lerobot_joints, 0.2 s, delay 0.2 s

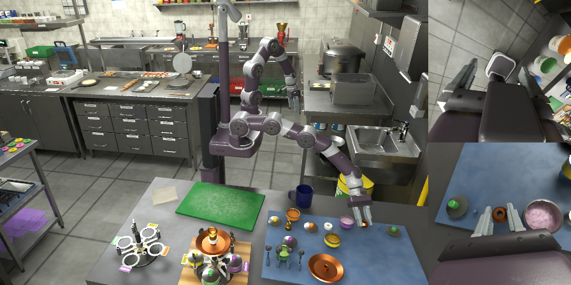R joints 8 82 12 39 -68 45 -67, 644 -415 38, 24 -69 -68, -95 -32 0, 32. L joints 46 3 29 112 22 34 -44, 318 388 233, 18 -11 -98, 32 -93 16, 94. Torso joints 824. Base. Camera 275 -1512 1041, -23 84 -50, 97 23 -5
{"right_j1.pos": 7.7, "right_j2.pos": 82.4, "right_j3.pos": 11.6, "right_j4.pos": 39.4, "right_j5.pos": -67.6, "right_j6.pos": 44.9, "right_j7.pos": -66.5, "right_grip.pos": 34, "left_j1.pos": 46.0, "left_j2.pos": 3.5, "left_j3.pos": 28.6, "left_j4.pos": 112.3, "left_j5.pos": 21.5, "left_j6.pos": 34.4, "left_j7.pos": -43.9, "left_grip.pos": 100, "t1.pos": 824.1, "forward.pos": 0.0, "left.pos": 0.0, "turn_left.pos": 0.0}

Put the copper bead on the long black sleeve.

{"right_j1.pos": 8.8, "right_j2.pos": 67.3, "right_j3.pos": 18.8, "right_j4.pos": 51.0, "right_j5.pos": -70.4, "right_j6.pos": 43.7, "right_j7.pos": -61.6, "right_grip.pos": 0, "left_j1.pos": 46.1, "left_j2.pos": 3.4, "left_j3.pos": 28.6, "left_j4.pos": 112.4, "left_j5.pos": 21.6, "left_j6.pos": 34.3, "left_j7.pos": -44.0, "left_grip.pos": 100, "t1.pos": 824.2, "forward.pos": 0.1, "left.pos": 0.0, "turn_left.pos": 0.0}
